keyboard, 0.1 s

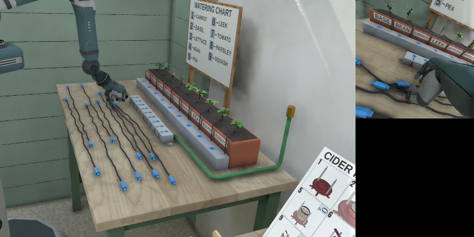R -256 580 1519, -10 95 31, 98 4 19, 9, tips 18 30 106, 18 64 108, 6 43 75. Base. Camera 1427, 2 39 92, 100 -6 0

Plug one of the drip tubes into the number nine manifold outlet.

> a3 f5 w7 q1
